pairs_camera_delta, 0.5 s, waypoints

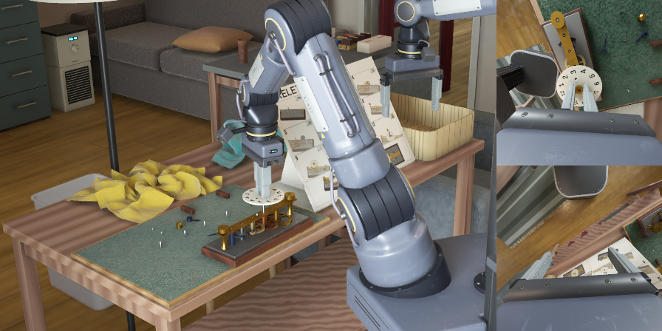R 362 -128 1846, 4 93 37, -96 14 -25, 110. L 32 52 1769, 4 93 37, -41 -32 85, 14. Base. Camera 1632, -4 -93 -37

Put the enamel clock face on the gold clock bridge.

R: position x=+0 y=+0 z=+0 rotation rx=+0.1 ry=+0.0 rz=+0.0 | L: position x=+0 y=+15 z=+6 rotation rx=+0.0 ry=-0.1 rz=-0.3 grip=-14 | base forward=+0 left=+0 turn_left=+0.0
